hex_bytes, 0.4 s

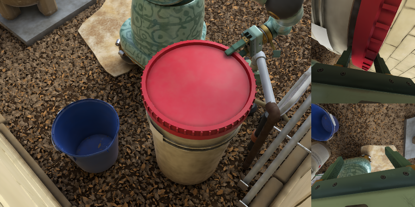R -468 627 994, -1 100 0, -71 -1 71, 110. L 245 778 734, -84 34 -42, -28 -94 -20, 54. Camera 1326, -2 82 57, 100 2 0

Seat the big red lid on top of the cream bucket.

8008008008008008000007EF75E8047D77FF81599B
